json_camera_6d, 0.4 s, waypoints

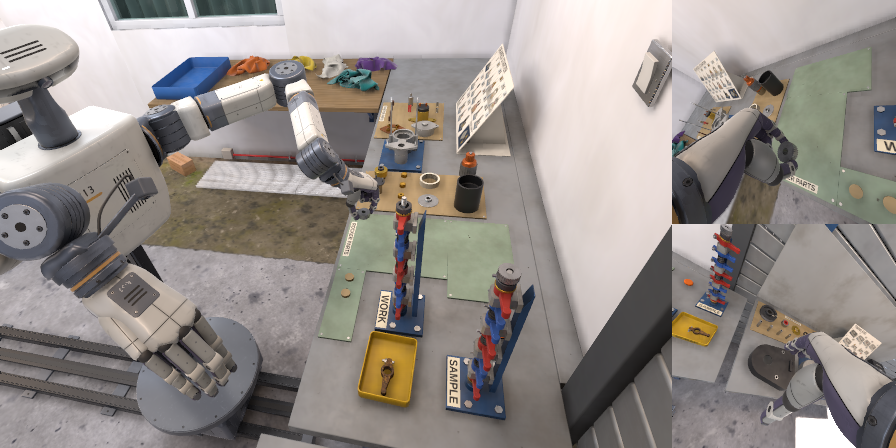R -183 158 491, 8 74 67, 87 27 -41, 96, tips 15 -12 123, 21 106 124, 4 106 125, -13 107 122, -28 104 102. L 74 -30 1012, 9 74 67, -88 37 -29, 16, tips 15 -24 124, 15 -65 125, 6 -45 63, -10 -41 57, -22 -41 52. Camera 833, -9 -74 -67
{"right": {"position": [-0.183, 0.158, 0.491], "rotation": [0.479, -0.620, 0.622, 0.874, 0.268, -0.406], "gripper": 0.096, "thumb": [0.015, -0.012, 0.123], "index": [0.021, 0.106, 0.124], "middle": [0.004, 0.106, 0.125], "ring": [-0.013, 0.107, 0.122], "little": [-0.028, 0.104, 0.102]}, "left": {"position": [0.074, -0.030, 1.012], "rotation": [0.465, 0.563, -0.683, -0.881, 0.370, -0.294], "gripper": 0.016, "thumb": [0.015, -0.024, 0.124], "index": [0.015, -0.065, 0.125], "middle": [0.006, -0.045, 0.063], "ring": [-0.010, -0.041, 0.057], "little": [-0.022, -0.041, 0.052]}}

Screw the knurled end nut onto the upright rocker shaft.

{"right": {"position": [-0.183, 0.158, 0.491], "rotation": [0.478, -0.620, 0.622, 0.874, 0.267, -0.406], "gripper": 0.096, "thumb": [0.015, -0.012, 0.123], "index": [0.021, 0.106, 0.124], "middle": [0.004, 0.106, 0.125], "ring": [-0.013, 0.107, 0.122], "little": [-0.028, 0.104, 0.102]}, "left": {"position": [0.080, -0.080, 0.920], "rotation": [0.484, 0.556, -0.676, -0.870, 0.383, -0.309], "gripper": 0.001, "thumb": [0.016, -0.039, 0.120], "index": [0.017, -0.051, 0.121], "middle": [0.006, -0.045, 0.062], "ring": [-0.010, -0.042, 0.056], "little": [-0.022, -0.042, 0.051]}}
